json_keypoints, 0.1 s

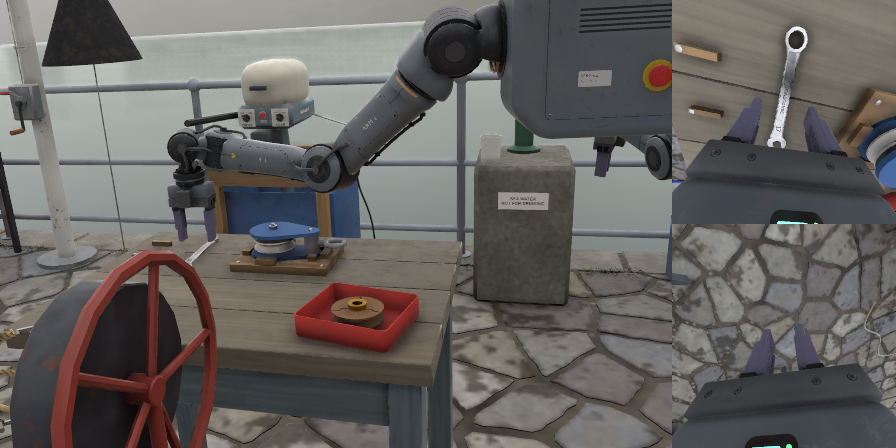R 635 -210 69, 21 2 -98, 88 -45 18, 30. L 238 810 47, 0 0 -100, -13 -99 0, 60. Base. Camera -1148 354 507, 95 9 -30, 8 -100 -6
{"right": {"points": [610.6, -212.2, 186.5, 613.3, -199.1, 64.7, 657.4, -221.6, 73.6]}, "left": {"points": [238.1, 810.0, 166.5, 232.6, 769.8, 46.7, 243.1, 849.3, 46.4]}, "base": [0.0, 0.0, 0.000]}

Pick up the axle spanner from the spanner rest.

{"right": {"points": [610.7, -212.5, 186.7, 613.4, -199.3, 64.8, 657.4, -221.9, 73.7]}, "left": {"points": [239.0, 809.7, 146.5, 235.7, 785.6, 26.6, 242.0, 833.3, 26.5]}, "base": [-0.2, -0.1, 0.000]}
